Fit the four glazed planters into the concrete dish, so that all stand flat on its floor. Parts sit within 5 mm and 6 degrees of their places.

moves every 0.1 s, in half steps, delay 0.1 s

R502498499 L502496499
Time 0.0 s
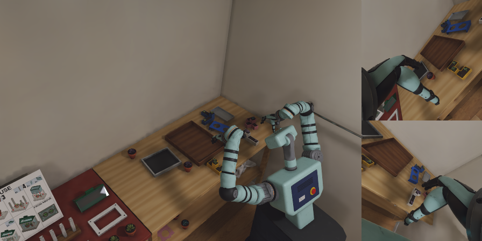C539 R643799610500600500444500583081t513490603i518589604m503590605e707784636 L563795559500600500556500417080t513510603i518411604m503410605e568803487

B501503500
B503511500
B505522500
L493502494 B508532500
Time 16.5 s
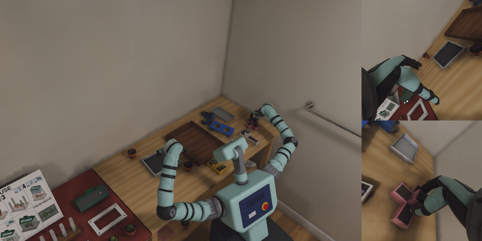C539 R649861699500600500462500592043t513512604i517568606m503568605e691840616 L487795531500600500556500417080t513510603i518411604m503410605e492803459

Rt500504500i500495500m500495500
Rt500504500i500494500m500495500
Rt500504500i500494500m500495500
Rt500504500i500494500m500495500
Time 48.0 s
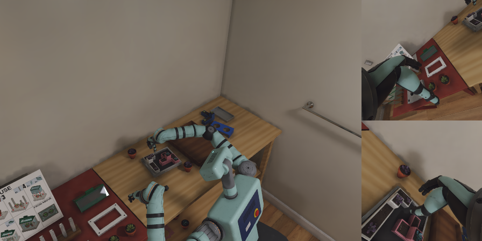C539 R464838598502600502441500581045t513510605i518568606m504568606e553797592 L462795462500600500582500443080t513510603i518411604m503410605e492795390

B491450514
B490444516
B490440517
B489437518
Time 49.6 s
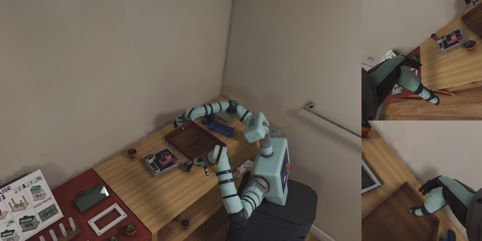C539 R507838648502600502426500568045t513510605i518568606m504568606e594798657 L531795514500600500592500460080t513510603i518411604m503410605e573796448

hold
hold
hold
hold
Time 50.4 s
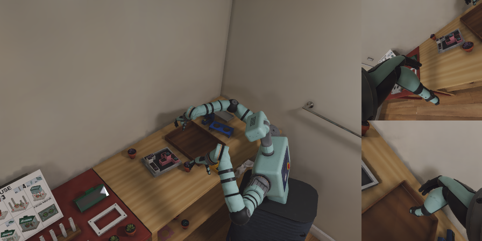C539 R508838649502600503426500567045t513510605i518568606m504568606e596797660 L533795516500600500592500461080t513510603i518411604m503410605e576796451

R515498513500492500500t500499500i499501500m500501500
R531496530500482500500t500496500i499505500m500505500
R543496546498474499500
R549496554498468499500
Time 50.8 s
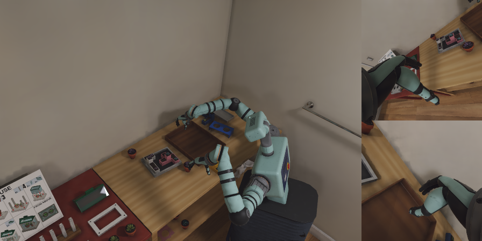C539 R512838653501600503420499560049t513508605i517571606m504570606e599798665 L532795515500600500592500461080t513510603i518411604m503410605e576796451

R552496557498464499500t500498500
R554498557498464499500
R554498557498464499500
R552498557498464499500
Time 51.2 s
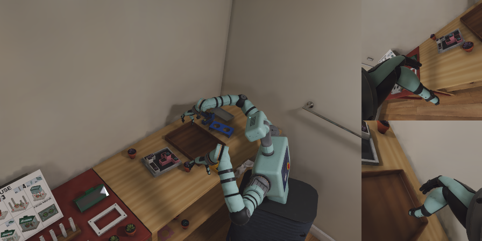C539 R523838666501600502407500536054t512506605i517573606m504572606e614801679 L533795516500600500592500461080t513510603i518411604m503410605e576796451

R554498557499464498500
R554496559499464498500
R552496557498464499500
R552498557498464499500
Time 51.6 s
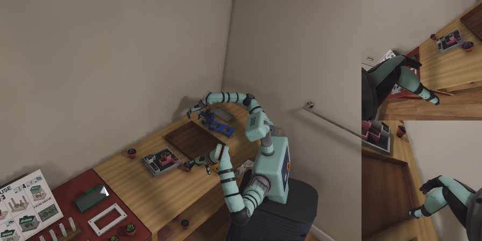C539 R535838679501600502400500509054t512506605i517573606m504572606e628805688 L533795516500600500592500461080t513510603i518411604m503410605e576796451

R552498557498464499500
R554496557498464499500
R554496557498464499500
R552498557501464498500
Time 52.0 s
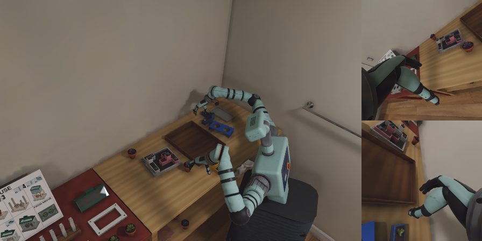C539 R547838691500600501402500481054t512506605i517573606m504572606e640808692 L533795516500600500592500461080t513510603i518411604m503410605e576796451

R552498557501464498500e513502504
R553498555498464499500
R553498555500464500500
R551500554500464500500
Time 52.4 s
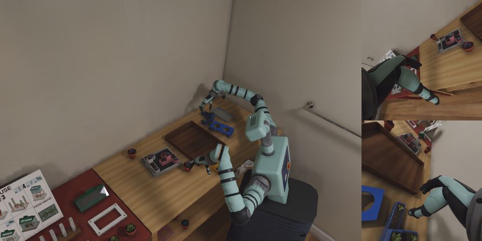C539 R558838704500600500411500455054t512506605i517573606m504572606e645809693 L533795516500600500592500461080t513510603i518411604m503410605e576796451

R549502552501466498500
R544508548501470498500
R536516535501476498500
R523522521501484498500e479524500
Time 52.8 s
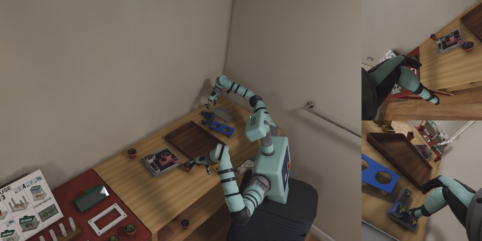C539 R567839714499600500423499436054t512506605i517573606m504572606e643811693 L533795516500600500592500461080t513510603i518411604m503410605e576796451

R512514510
hold
hold
hold
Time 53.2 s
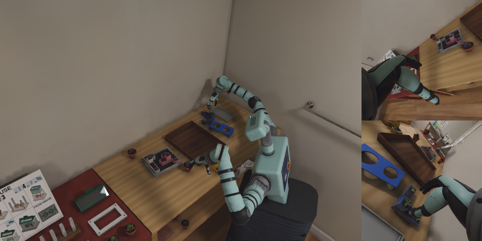C539 R570842718500600500428500430054t512506605i517573606m504572606e642814693 L533795516500600500592500461080t513510603i518411604m503410605e576796451

hold
hold
R499496496
hold
hold
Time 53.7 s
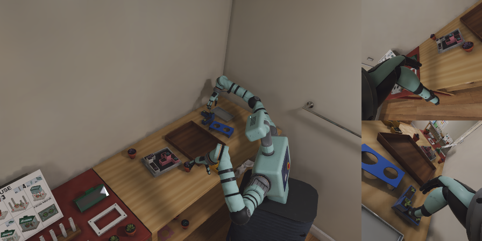C539 R570842717500600500428500431054t512506605i517573606m504572606e642814693 L533795516500600500592500461080t513510603i518411604m503410605e576796451

hold
R503522497t500504500i500497500m500496500e501520502
R505548497e502540507
R504560501e503542505
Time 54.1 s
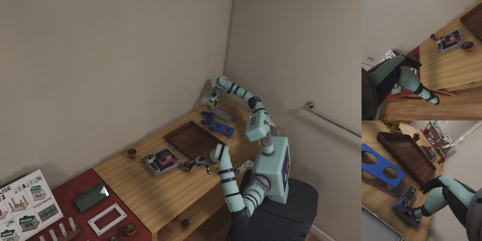C539 R570844717500600500428500431053t512507605i517572606m504572606e642815694 L533795516500600500592500461080t513510603i518411604m503410605e576796451

R504560501t500504500i501497500m500496500e503534503
R503552497t500504500m500494500
R503538497t500504500i500496500
R503520497t500504500i500495500m500494500
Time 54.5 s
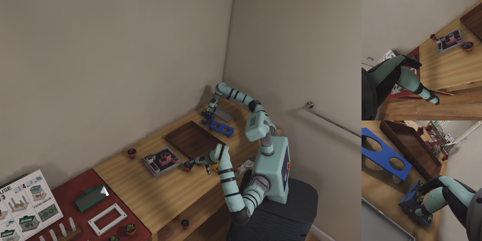C539 R570858717500600500428500431043t513511605i518568606m504566606e644823695 L533795516500600500592500461080t513510603i518411604m503410605e576796451

R501504498t500504500i500494500m500494500
Rt500504500i500494500m500494500
Rt500504500i500493500m499499500
Rt500505500i500493499m499500499
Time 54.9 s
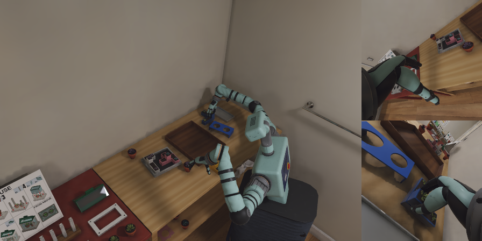C539 R570861717500600500428500431032t513516605i518562606m504560606e644824695 L533795516500600500592500461080t513510603i518411604m503410605e576796451

R504498499t500500499i500492499
Rt500507498i500493498m500494498
Rt501517496i499488497m501492498
Rt503525493i499485495m501491497
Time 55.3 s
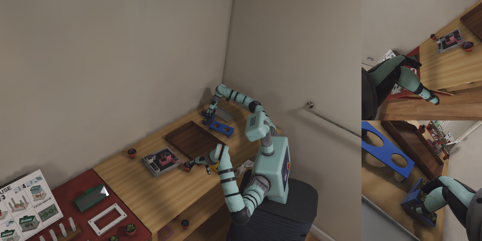C539 R570861717500600500428500431029t512517604i518557606m503559605e645824695 L533795516500600500592500461080t513510603i518411604m503410605e576796451

R502492499m500492498
R501474498
R501450498
R503432497
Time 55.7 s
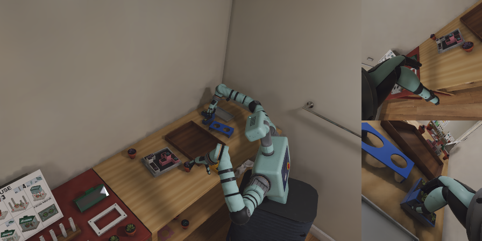C539 R570859717500600500428500431026t513518604i518557605m503558605e644824695 L533795516500600500592500461080t513510603i518411604m503410605e576796451

R503420497
R501416496
R501422496
R501436496
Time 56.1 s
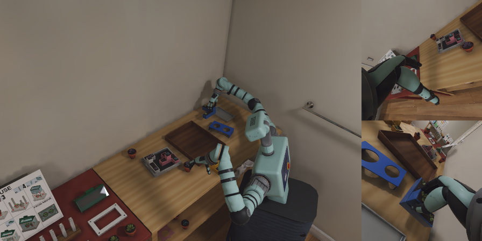C539 R570843717500600500428500431026t513518604i518557605m503558606e642817694 L533795516500600500592500461080t513510603i518411604m503410605e576796451

R502452499
R502472499
hold
Rt502523493m501491496
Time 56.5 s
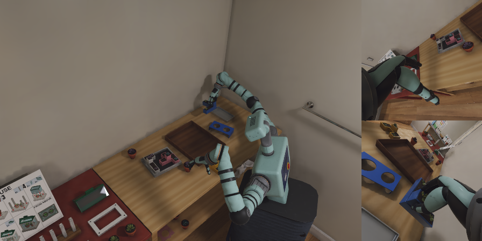C539 R570833717500600500428500431026t513518604i518557605m503558606e638813693 L533795516500600500592500461080t513510603i518411604m503410605e576796451

hold
hold
B501505498
B503515495
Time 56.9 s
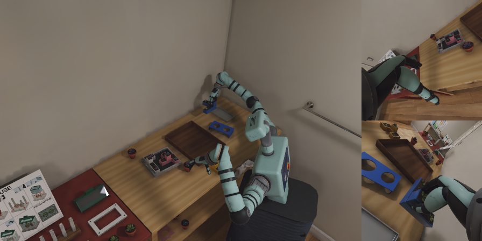C539 R570833717500600500428500431026t513518604i518557605m504558605e638813693 L533795516500600500592500461080t513510603i518411604m503410605e576796451

B504525491
B506535488
B508544485
B509551482
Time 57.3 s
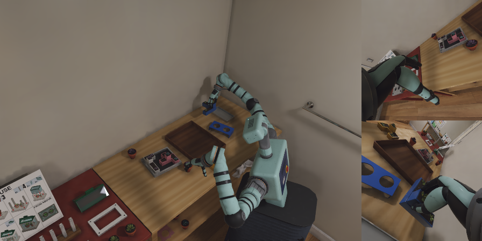C539 R569834711500600500426500432026t513518604i518557605m504558605e636813684 L526795511500600500591500458080t513510603i518411604m503410605e567796444

B510557481
B512561479
B512563478
B512564478
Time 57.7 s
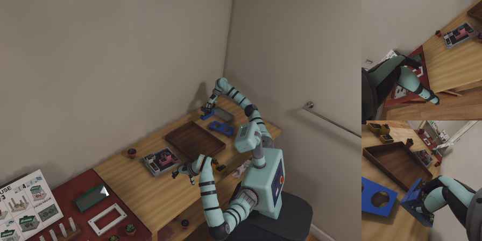C539 R564833695500600500422500437026t513518604i518557605m504558605e630813665 L510795498500600500588500453080t513510603i518411604m503410605e546796429

B512563478
B511560479
B510556481
B509550483
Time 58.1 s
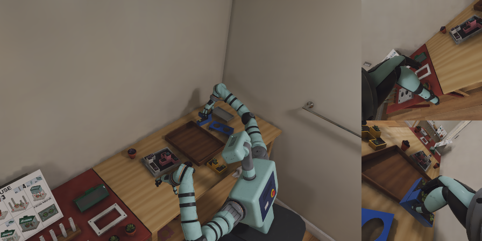C539 R557833678500600500418500442026t513518604i518557605m504558605e621813643 L490795484500600500585500447080t513510603i518411604m503410605e522796414

B508542486
B506533489
B504523492
B502512495
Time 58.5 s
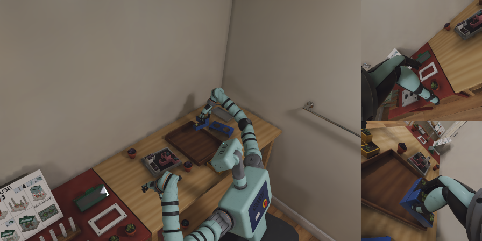C539 R552833666500600500416500446026t513518604i518557605m504558605e614813629 L475795475500600500582500443080t513510603i518411604m503410605e505796404

hold
hold
hold
hold
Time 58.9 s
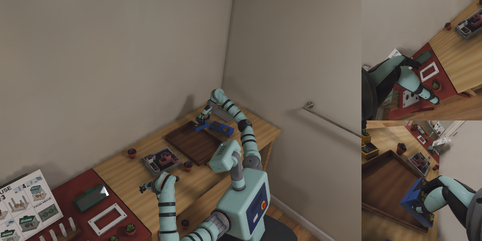C539 R552833665500600500415500447026t513518604i518557605m504558605e613813626 L474795475500600500582500443080t513510603i518411604m503410605e502796403

hold
hold
hold
hold
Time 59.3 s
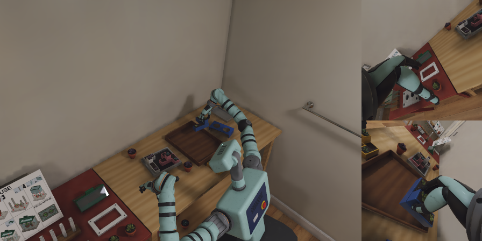C539 R552833664500600500415500447026t513518604i518557605m504558605e613813626 L474795475500600500582500443080t513510603i518411604m503410605e502796403

R487496482500508500500
R469494462502518501500
R457494446502528501500
R448494435502534501500
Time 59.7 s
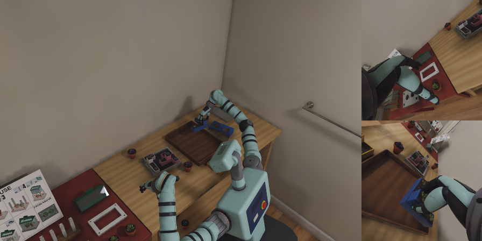C539 R548834661501600500412501453026t513518604i518557605m504558605e616814626 L474795475500600500582500443080t513510603i518411604m503410605e502796403

R444494429502536501500
R442492429502536501500
R440494428502536501500
R438494428501536502500
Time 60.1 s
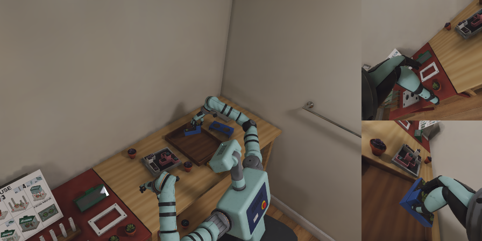C539 R536834647502600502403503478026t513518604i518557605m504558605e620813626 L474795475500600500582500443080t513510603i518411604m503410605e502796403

R440494428501538502500
R442494429502538501500
R440494428502536501500
R440494428503536503500
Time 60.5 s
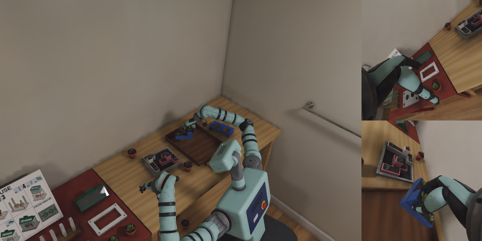C539 R522834632504600503400503507026t513518604i518557605m504558605e614811626 L474795475500600500582500443080t513510603i518411604m503410605e502796403

R442494429503536503500
R442494429504536501500
R441494431504536501500
R441494431504536501500
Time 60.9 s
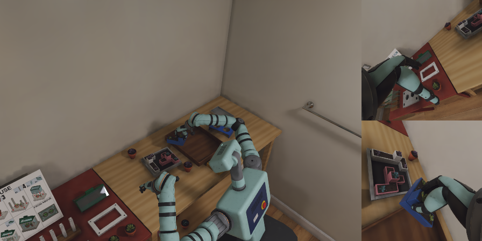C539 R508834616504600504406503534026t513518604i518557605m504558605e598808624 L474795475500600500582500443080t513510603i518411604m503410605e502796403

R444494429504536501500
R444494429503536503500
R443494431503536503500
R443498431504536501500
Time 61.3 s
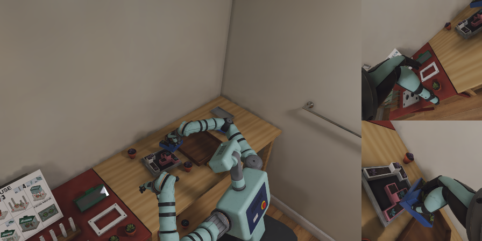C539 R494833601505600505419501559026t513518604i518557605m504558605e579802615 L474795475500600500582500443080t513510603i518411604m503410605e502796403

R446506434504536501500
R451514440503532503500
R466522459503522503500
R483528478502512501500
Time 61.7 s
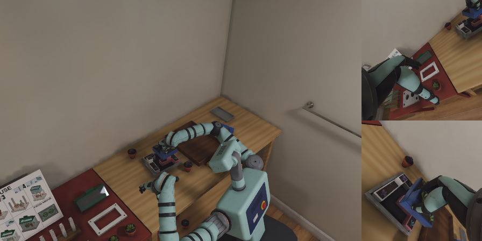C539 R481836587506600506438499578026t513518604i518557605m504558605e561798599 L473795475500600500582500443080t513510603i518411604m503410605e502796403

R496518493
hold
R504496499501500502500m500490496
hold
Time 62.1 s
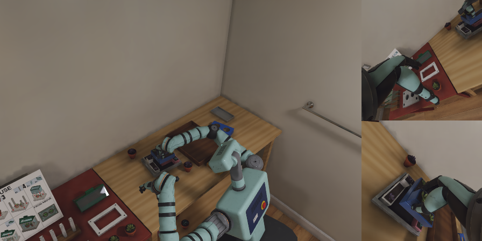C539 R479840584507600506442499582026t513518604i518557605m504558605e557799596 L474795475500600500582500443080t513510603i518411604m503410605e502795403

hold
hold
hold
R506494502
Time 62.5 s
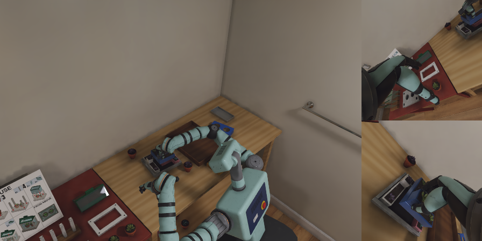C539 R479840584506600507442498582026t513518604i518557605m503558605e557799596 L473795475500600500582500443080t513510603i518411604m503410605e502796403

R506494502
hold
R504496501
hold
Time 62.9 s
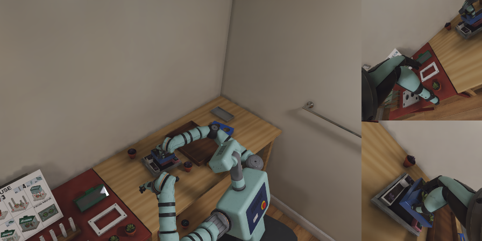C539 R479840584506600507442498582026t513518604i518557605m503558605e557799596 L474795475500600500582500443080t513510603i518411604m503410605e502796403

hold
R503512497501500498500
R503532497
R502540499501500498500
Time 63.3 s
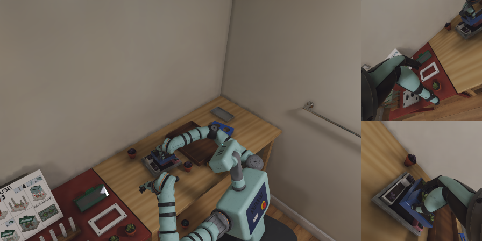C539 R479843584507600507442498582026t513518604i518557605m503558605e557800596 L474795475500600500582500443080t513510603i518411604m503410605e502796403

R502538499
R504530499
R504524499
R504520499
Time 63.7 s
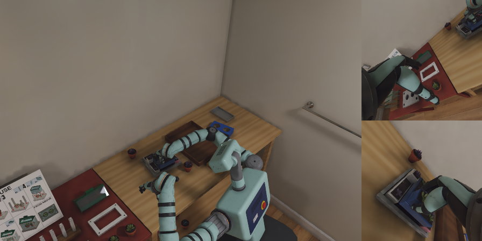C539 R479852583508599507442499582026t513518604i518557605m503558605e556804597 L473795475500600500582500443080t513510603i518411604m503410605e502796403

R504520501
R502520501
R502518501
R504510499
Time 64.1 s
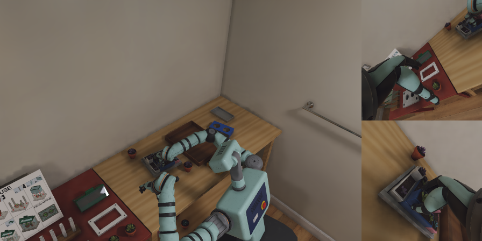C539 R479858583508599507442499582026t513518604i518557605m503558605e555808597 L473795475500600500582500443080t513510603i518411604m503410605e502796403

R504500499
hold
hold
R504480499
R502464499
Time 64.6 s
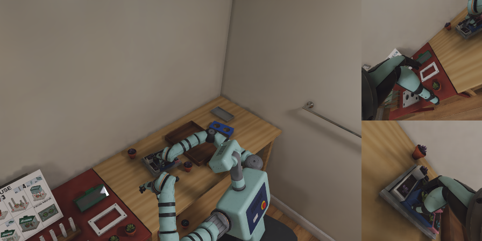C539 R479859583508599507442499582026t513518604i518557605m503558605e555808597 L474795475500600500582500443080t513510603i518411604m503410605e502796403

R502458501
R504458501
R504460501
R502460501
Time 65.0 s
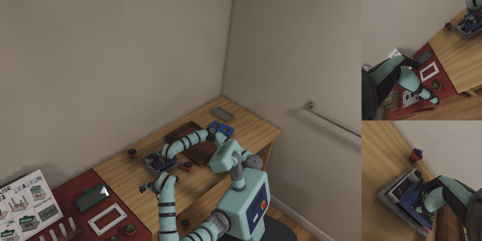C539 R479851583508599507442499582026t513518604i518557605m503558605e556805597 L473795475500600500582500443080t513510603i518411604m503410605e502796403

R504462499
R504464499
R504476501
hold
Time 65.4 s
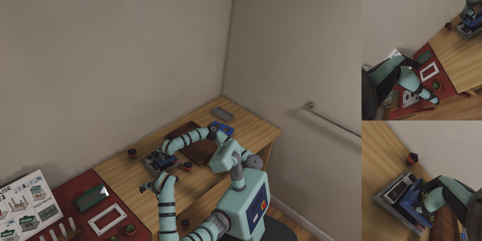C539 R479844583508599507442499582026t513518604i518557605m503558605e557801596 L473795475500600500582500443080t513510603i518411604m503410605e502796403

hold
hold
R502516499502498501500
R501536498
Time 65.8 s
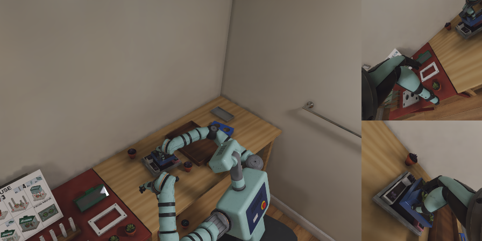C539 R479844584508599507442498582026t513518604i518557605m503558605e557800596 L473795475500600500582500443080t513510603i518411604m503410605e502796403

R502538499i500486496m500489495
R504530501
R504526501
R504522499
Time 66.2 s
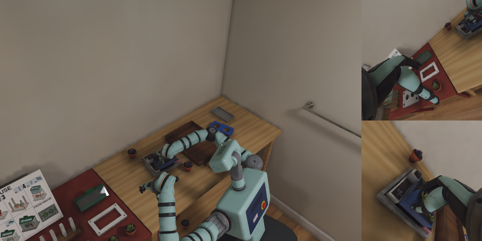C539 R479853583508599508442498581026t513518604i519557605m503557605e556805597 L473795475500600500582500443080t513510603i518411604m503410605e502796403

R504524499
R502522499
R502510499
hold
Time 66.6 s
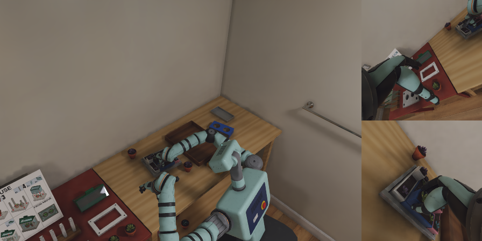C539 R479859583508599508442498581026t513518604i519557605m503557605e555808597 L473795475500600500582500443080t513510603i518411604m503410605e502796403

hold
R504498501t501517496i499490498m500492497
Rt500506499i500497499m500497499
Rt500499500i500501500m500501500
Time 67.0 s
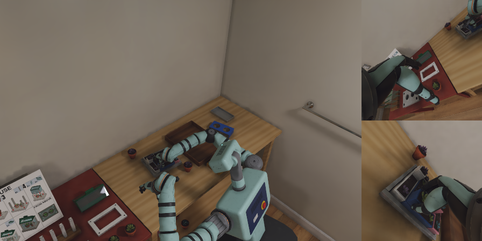C539 R479859583507599508442498581027t513518604i519557606m503557605e555809597 L474795475500600500582500443080t513510603i518411604m503410605e502796403

Rt500499500i500501500m500501500
Rt500498500i500502500m500502500
Rt500498500i500502500m500502500
Rt500495500i500507500m500506500
Rt500494500i500508500m500508500
Rt500497500i499506500m501506500
